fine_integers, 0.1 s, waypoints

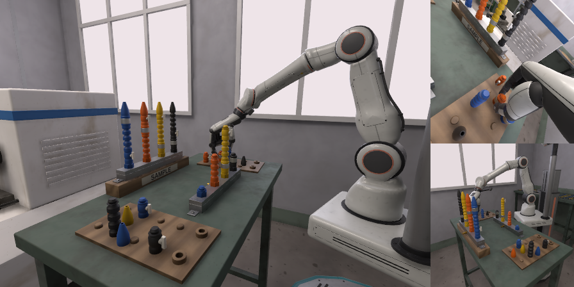R 625 148 864, 0 0 -100, 70 71 0, 8, tips 21 46 177, 22 89 178, 9 62 91, -14 58 81, -31 59 74. Base. Camera -70 804 1108, 73 -65 -20, -66 -75 1
62461,14774,86357,11945,29011,19,791,2129,4621,17653,2172,8907,17770,930,6177,9144,-1430,5820,8096,-3074,5878,7385,0,0,0

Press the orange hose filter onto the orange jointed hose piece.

62551,14975,88248,11749,29140,4,0,2260,6006,17268,2385,7586,17392,931,6397,8879,-1420,5979,8033,-3048,5929,7193,50,70,1
